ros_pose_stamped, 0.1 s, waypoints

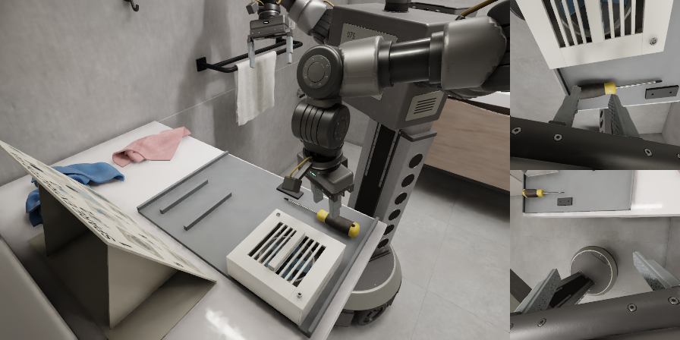R 354 -152 273, 14 41 -90, 71 -68 -21, 110. L 442 319 110, -24 -3 -97, 9 -100 1, 43. Base. Camera 758 675 527, -32 -74 -59, -92 39 0
right_pose: {position: {x: 0.3539, y: -0.1520, z: 0.2732}, orientation: {x: -0.905, y: -0.362, z: -0.144, w: 0.171}}
right_gripper: {position: 0.1100}
left_pose: {position: {x: 0.4424, y: 0.3185, z: 0.1102}, orientation: {x: 0.992, y: 0.043, z: -0.121, w: 0.008}}
left_gripper: {position: 0.0427}
base: {forward: 0.0000, left: 0.0000, turn_left: 0.000}

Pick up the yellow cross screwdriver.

right_pose: {position: {x: 0.3541, y: -0.1515, z: 0.2742}, orientation: {x: -0.905, y: -0.362, z: -0.144, w: 0.171}}
left_pose: {position: {x: 0.4260, y: 0.3330, z: 0.1031}, orientation: {x: 0.958, y: 0.248, z: -0.139, w: 0.037}}
base: {forward: 0.0002, left: 0.0000, turn_left: 0.000}
